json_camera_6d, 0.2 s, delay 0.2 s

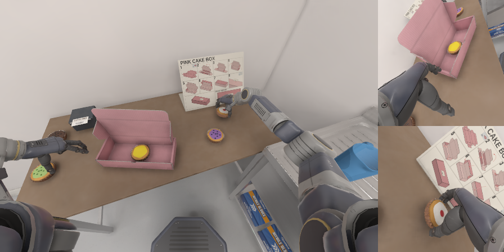R 208 -93 833, 6 54 84, -58 -66 47, 81, tips 15 -1 125, 24 94 125, 6 94 125, -9 41 58, -21 40 53. L -462 132 535, 0 64 77, -67 57 -48, 96, tips 15 12 123, 24 -106 124, 6 -106 125, -10 -40 67, -22 -39 59. Base. Head 0 50. Camera 630, 0 -64 -77
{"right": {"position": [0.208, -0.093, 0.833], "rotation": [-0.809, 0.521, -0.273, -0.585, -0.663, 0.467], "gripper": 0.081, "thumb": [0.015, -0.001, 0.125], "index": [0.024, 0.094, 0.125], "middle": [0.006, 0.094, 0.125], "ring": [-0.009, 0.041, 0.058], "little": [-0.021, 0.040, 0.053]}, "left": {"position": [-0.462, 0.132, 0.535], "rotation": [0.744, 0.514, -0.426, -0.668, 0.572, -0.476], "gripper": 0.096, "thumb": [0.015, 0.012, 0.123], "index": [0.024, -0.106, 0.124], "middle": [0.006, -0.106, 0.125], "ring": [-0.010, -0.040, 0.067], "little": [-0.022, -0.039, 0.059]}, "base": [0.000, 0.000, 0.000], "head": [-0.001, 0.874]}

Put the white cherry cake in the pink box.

{"right": {"position": [0.207, -0.145, 0.762], "rotation": [-0.809, 0.521, -0.274, -0.585, -0.663, 0.468], "gripper": 0.063, "thumb": [0.016, 0.006, 0.126], "index": [0.024, 0.088, 0.126], "middle": [0.006, 0.091, 0.125], "ring": [-0.010, 0.043, 0.056], "little": [-0.021, 0.041, 0.051]}, "left": {"position": [-0.462, 0.132, 0.534], "rotation": [0.744, 0.514, -0.426, -0.668, 0.572, -0.476], "gripper": 0.096, "thumb": [0.015, 0.012, 0.124], "index": [0.024, -0.106, 0.124], "middle": [0.006, -0.106, 0.125], "ring": [-0.010, -0.040, 0.066], "little": [-0.021, -0.039, 0.059]}, "base": [0.000, 0.000, 0.000], "head": [0.001, 0.874]}
